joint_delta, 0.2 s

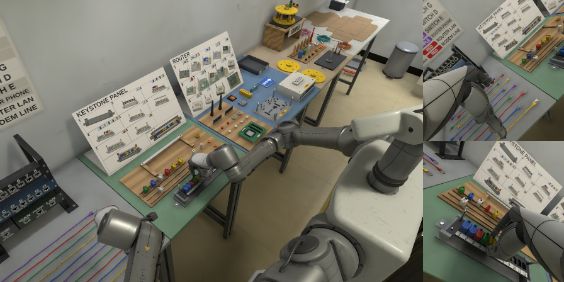R joints 51 25 -68 111 17 -95 84, 597 11 57, 3 0 -100, 100 -1 3, 10, tips 15 31 134, 18 66 135, 7 49 68, -11 46 60. L joints 49 97 -62 130 59 -44 51, 563 398 191, -1 0 -100, -98 20 1, 104, tips 9 10 133, 25 -112 135, 6 -113 135, -11 -113 131. Torso joints 764. Base. Camera 122 562 995, 42 -57 -71, -77 -64 5

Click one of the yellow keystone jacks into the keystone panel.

R510501514512513482494504t500496500i498505500m500500501r500500501 L499500500500499501500500t500500500i500500500m500500500 B500500500
